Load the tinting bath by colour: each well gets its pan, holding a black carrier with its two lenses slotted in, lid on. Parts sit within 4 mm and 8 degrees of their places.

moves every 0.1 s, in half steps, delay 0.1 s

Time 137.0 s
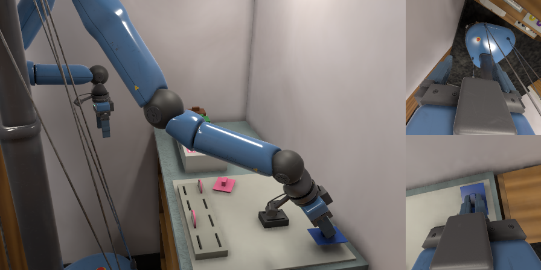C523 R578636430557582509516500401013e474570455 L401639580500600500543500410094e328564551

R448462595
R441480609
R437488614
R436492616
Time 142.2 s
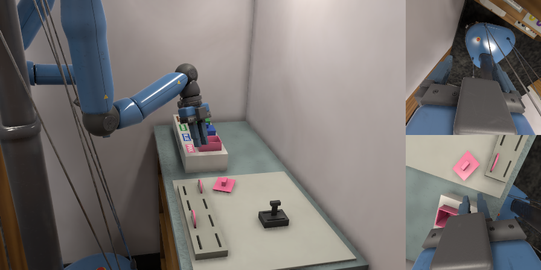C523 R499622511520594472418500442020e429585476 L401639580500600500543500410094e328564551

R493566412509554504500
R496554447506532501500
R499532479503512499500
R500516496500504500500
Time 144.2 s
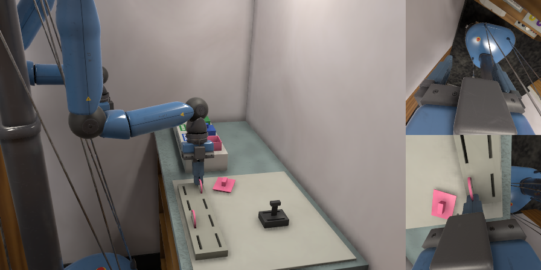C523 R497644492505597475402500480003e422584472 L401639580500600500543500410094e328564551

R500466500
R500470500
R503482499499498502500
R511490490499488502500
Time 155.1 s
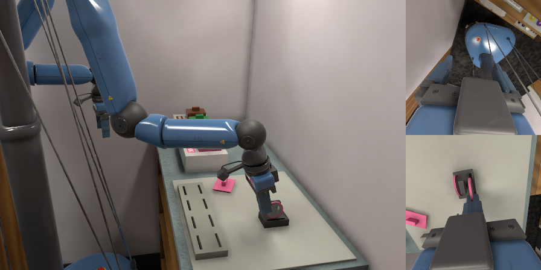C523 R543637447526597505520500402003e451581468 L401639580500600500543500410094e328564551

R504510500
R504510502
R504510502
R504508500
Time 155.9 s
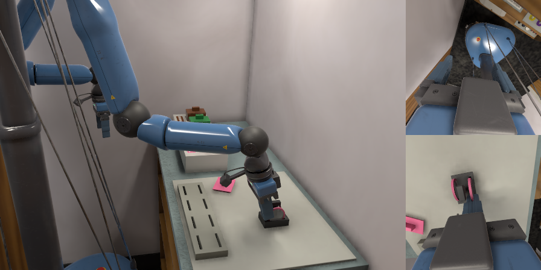C523 R545642448526597505520500402003e453581467 L401639580500600500543500410094e328564551

R502504501
hold
hold
R500500500500500500510
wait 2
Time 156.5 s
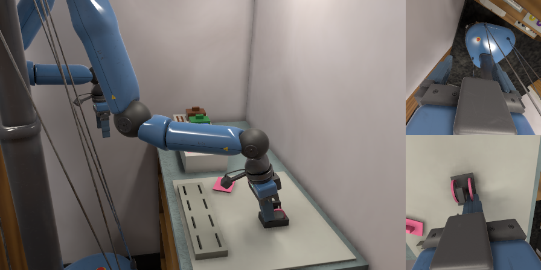C523 R545643448526597505520500402003e453581467 L401639580500600500543500410094e328564551

hold
hold
hold
R496494498
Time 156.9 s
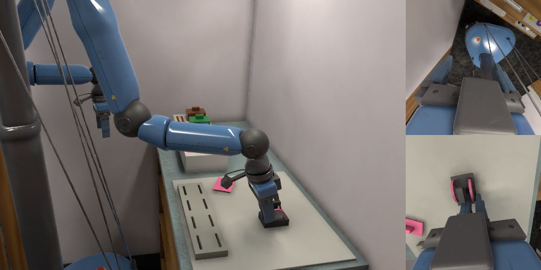C523 R545643448526597505520500402013e453581467 L401639580500600500543500410094e328564551

R490476498
R485458499500500500513
R486446502501500498500
R497448505502500496500
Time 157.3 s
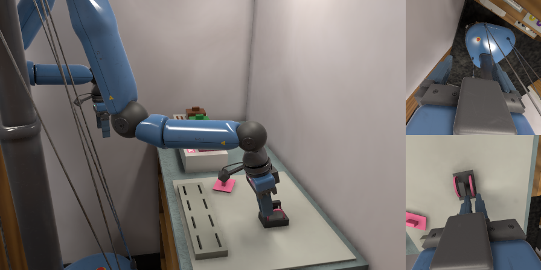C523 R543637448526596505520500402013e451581468 L401639580500600500543500410094e328564551

R519466516501502494500
R535484523502502492500
R535488523502500492500
R527488517503500493500
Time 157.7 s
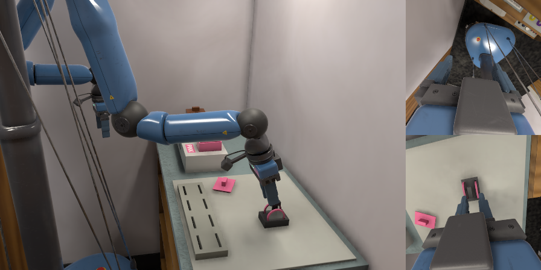C523 R547630451531595506519500402026e452581468 L401639580500600500543500410094e328564551

R514498509
R503506504
hold
hold
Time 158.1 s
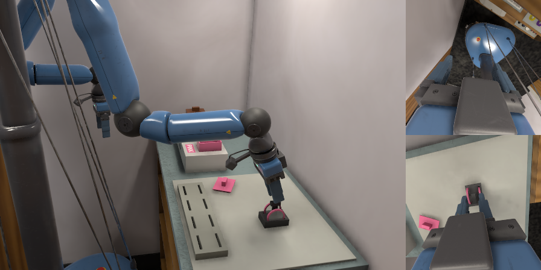C523 R550630453533594507519500402026e453581469 L401639580500600500543500410094e328564551

R500500500
hold
R500504500
R500510500498498499500
R500516500
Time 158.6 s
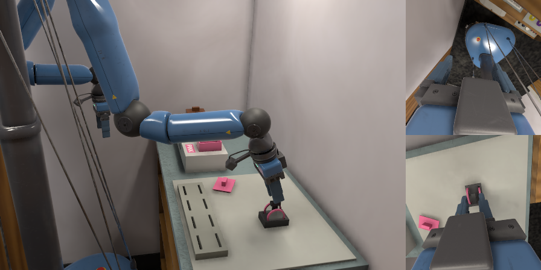C523 R550630453533594507519500402026e453581469 L401639580500600500543500410094e328564551

R498520499
R498520499
R500514500
R500508500500500500474
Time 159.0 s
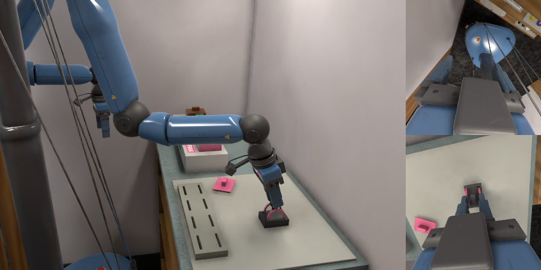C523 R550634453534594506520500402026e453581469 L401639580500600500543500410094e328564551

hold
R500500500
hold
hold
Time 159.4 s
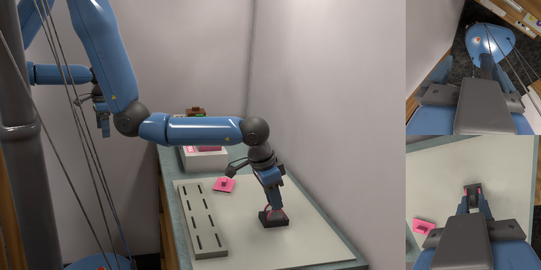C523 R550635453534594507520500402018e453581469 L401639580500600500543500410094e328564551

hold
R500498500
R500492500
R497486505
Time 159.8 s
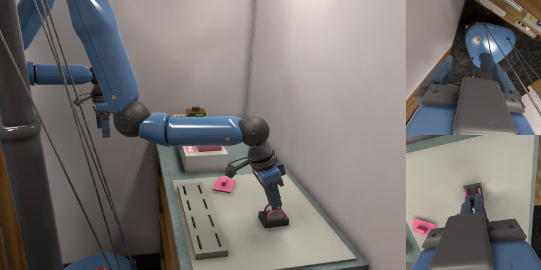C523 R550635453533594506520500402011e453581469 L401639580500600500543500410094e328564551

R491484520
R478482541
R464472571
R451464598
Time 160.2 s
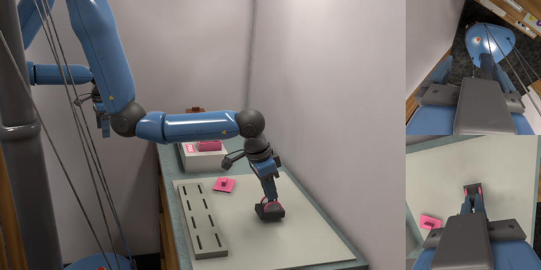C523 R547631460534594506520499402011e450582470 L401639580500600500543500410094e328564551

R445460611500502500500
R441460614502502501500
R441460614
R444460613
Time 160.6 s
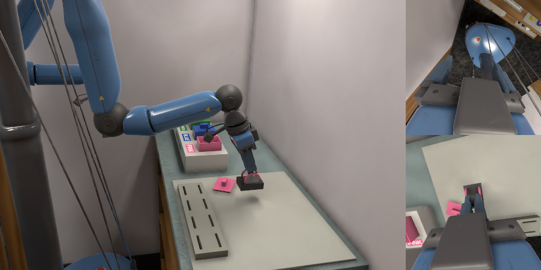C523 R534623484534594506519499402011e438584475 L401639580500600500543500410094e328564551

R443460615502500501500
R443462615
R444460617502502501500
R444458617
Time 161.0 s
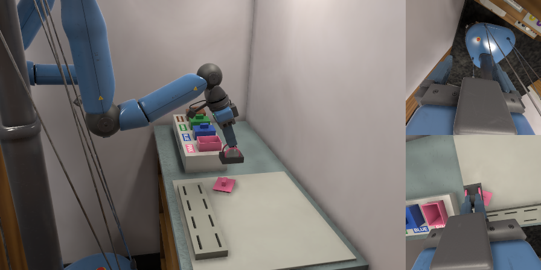C523 R522614509534594506518499402011e432585476 L401639580500600500543500410094e328564551

R443460615
R446466609
R455484594
R467502569
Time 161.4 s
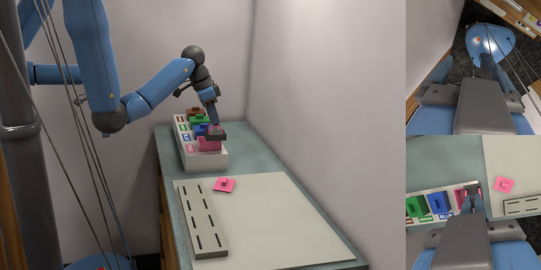C523 R510606533534594506518500402011e435584481 L401639580500600500543500410094e328564551

R482514538
R493518514
hold
hold
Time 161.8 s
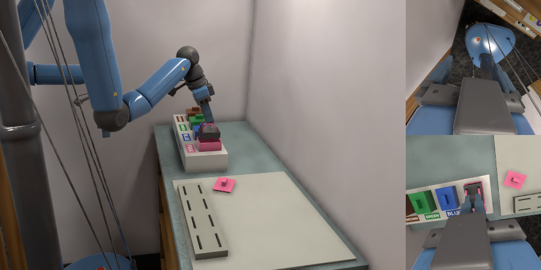C523 R506609540533594506518500402011e436584483 L401639580500600500543500410094e328564551

hold
hold
R500504500
R501510498
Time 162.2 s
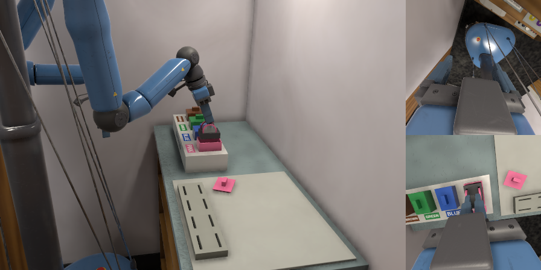C523 R506609540533594506518500402011e435584483 L401639580500600500543500410094e328564551

R501518498499502497500
R500526500
R500540500500500500500
R500552500
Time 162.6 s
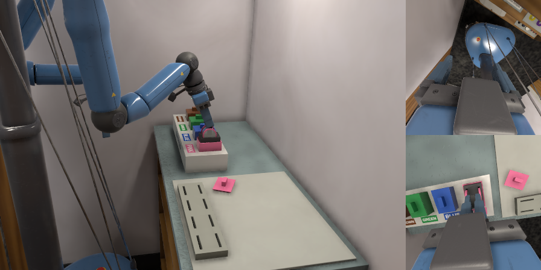C523 R507614540535594505517499401011e434584482 L401639580500600500543500410094e328564551

R500558500
R500556500
R498546499
R498534499
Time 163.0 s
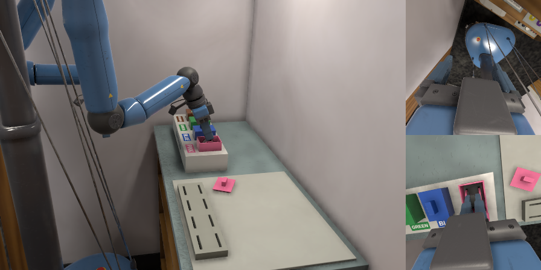C523 R507627540534594505517500401011e432584480 L401639580500600500543500410094e328564551

R498522499
R500510500500500500510
R500504500500500500509
hold
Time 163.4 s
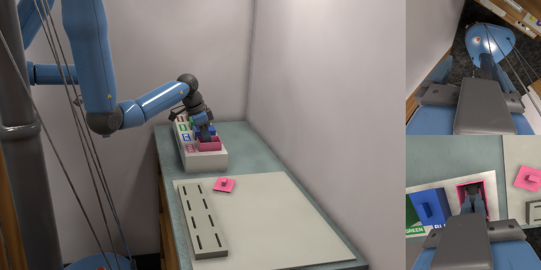C523 R506631540534594506517500401011e432584479 L401639580500600500543500410094e328564551

hold
hold
hold
R500496500
R500478500
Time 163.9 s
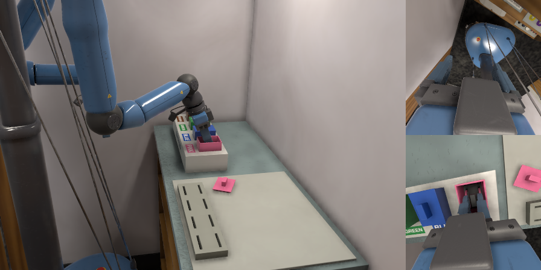C523 R506631540534594506517500401020e432584479 L401639580500600500543500410094e328564551

R500464500
R500466500
R501478498500498500510
R504486486500488500500
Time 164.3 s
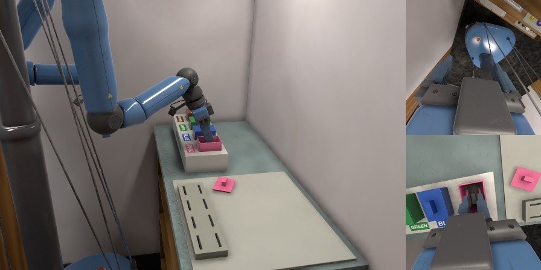C523 R506625540534594506517500401020e432584479 L401639580500600500543500410094e328564551

R507490470500476500500
R517490446500458500500
R523490423500440500500
R527502411500432500500
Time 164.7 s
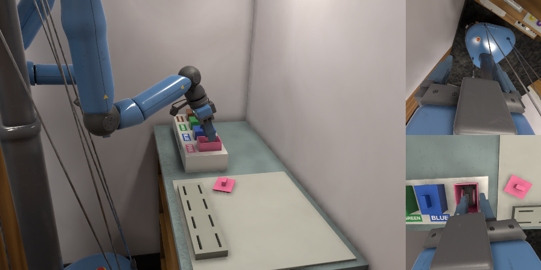C523 R509623533532594512536500407030e429585476 L401639580500600500543500410094e328564551

R526518408500430500500
R527536411498428499500
R526550413498430499500
R524556423498438499500
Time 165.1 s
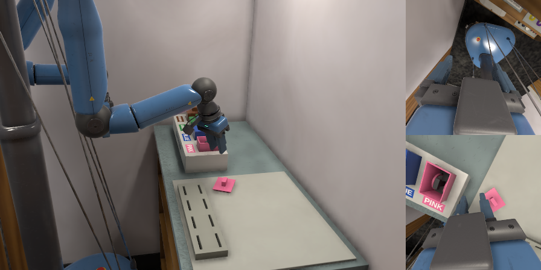C523 R514626513521594527578501437030e426585474 L401639580500600500543500410094e328564551

R521558437498448499500
R513548459498468499500
R504530482498486499500
R500514496
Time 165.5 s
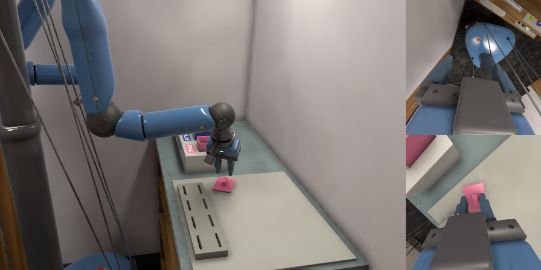C523 R519638500510594534596501470030e433584475 L401639580500600500543500410094e328564551

hold
hold
R500500500
hold
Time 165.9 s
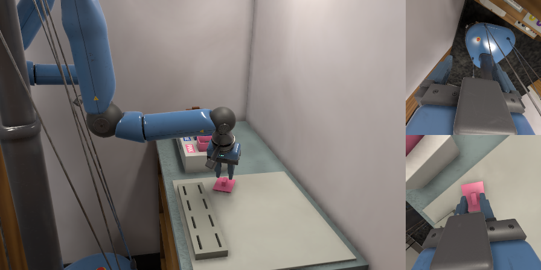C523 R518640499510594533596500472030e433584475 L401639580500600500543500410094e328564551

R500508500
R500516500500498500500
R500522500
R500522500
